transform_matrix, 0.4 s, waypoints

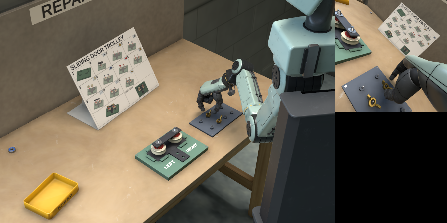R 670 82 54, 0 0 -100, 53 85 0, 18, tips 19 30 148, 20 82 150, 8 52 86, -13 49 78. Base. Camera -1002 543 1390, 78 -13 -62, -16 -99 1
matrix: -0.847 0.531 0.002 0.670 0.531 0.847 0.001 0.082 -0.001 0.002 -1.000 0.054; gripper: 0.018; thumb: 0.019 0.030 0.148; index: 0.020 0.082 0.150; middle: 0.008 0.052 0.086; ring: -0.013 0.049 0.078
base: 0.000 0.000 0.000

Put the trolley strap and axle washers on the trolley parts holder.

matrix: -0.853 0.521 0.002 0.670 0.521 0.853 -0.005 0.082 -0.004 -0.003 -1.000 0.064; index: 0.021 0.082 0.150; middle: 0.007 0.053 0.089; ring: -0.013 0.049 0.079
base: 0.000 0.000 0.001
